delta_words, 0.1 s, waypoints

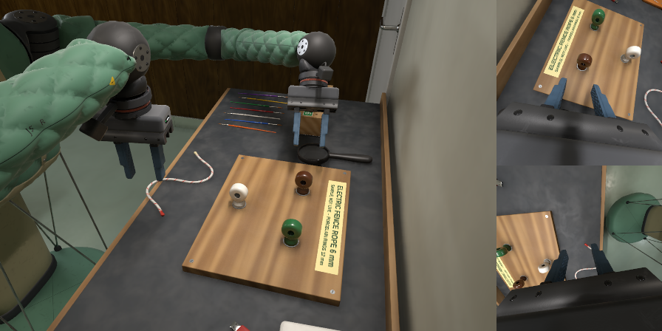R -187 387 508, 0 100 -1, -99 0 12, 44. L 131 451 697, -10 76 -64, -99 0 15, 47. Camera 1371, -1 60 80, 100 2 0

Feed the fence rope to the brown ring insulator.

R left 13 down 24 away 43 ccw 14 close 6 L left 2 down 26 near 19 tipnear 1 cw 1 close 3
